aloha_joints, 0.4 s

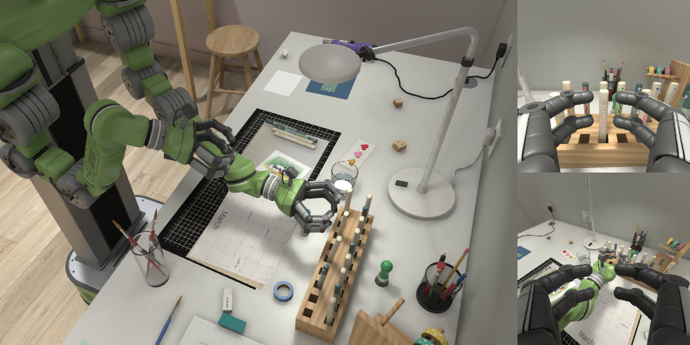R joints 3 -24 90 86 68 -114 112, 546 -98 315, 77 46 -45, 52 -86 1, 27, tips 18 -21 130, 18 21 131, -18 21 131, -18 -21 131. L joints -27 4 71 17 96 30 -20, 768 -34 141, 100 -3 -7, -3 -100 0, 26, tips 19 21 130, 18 -21 130, -18 -21 131, -18 21 130. Torso joints 518. Base. Camera 889 -673 973, -30 61 -73, 91 41 -4
[-0.473, 0.071, 1.238, 0.295, 1.668, 0.524, -0.353, 0.20, 0.019, 0.021, 0.130, 0.018, -0.021, 0.130, -0.018, -0.021, 0.131, -0.018, 0.021, 0.130, 0.054, -0.425, 1.578, 1.510, 1.181, -1.991, 1.954, 0.21, 0.018, -0.021, 0.130, 0.018, 0.021, 0.131, -0.018, 0.021, 0.131, -0.018, -0.021, 0.131, 0.518, 0.000, 0.000, 0.000]

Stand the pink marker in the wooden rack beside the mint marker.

[-0.500, -0.285, 1.601, 0.351, 1.753, 0.576, -0.481, 0.20, 0.019, 0.021, 0.130, 0.018, -0.020, 0.130, -0.018, -0.021, 0.131, -0.018, 0.022, 0.131, 0.053, -0.424, 1.577, 1.509, 1.179, -1.991, 1.954, 0.21, 0.018, -0.021, 0.130, 0.018, 0.022, 0.131, -0.018, 0.020, 0.130, -0.018, -0.022, 0.131, 0.518, 0.000, 0.000, 0.000]
